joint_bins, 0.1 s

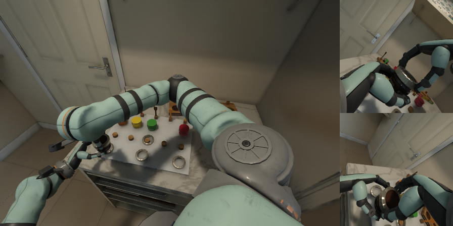R joints 72 46 -64 122 101 -139 160, 440 -125 183, 0 0 -100, 90 -44 0, 51, tips 14 5 104, 18 69 105, 4 68 106. L joints 38 14 -40 78 126 -44 21, 438 -123 148, -50 -86 -3, -87 50 0, 49, tips 12 -9 105, 17 -71 105, 3 -69 105. Torso joints 332. Base. Head -48 41. Camera 74 -63 588, 48 -56 -68, -74 -67 4

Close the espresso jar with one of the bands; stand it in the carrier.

126 128 131 129 125 130 122 115 128 128 128 128 128 128 128 128 128 128 128 128 128 128 128 128 216 128 130 128 128 126 128 128 126 128 128 128 128 128 128 128
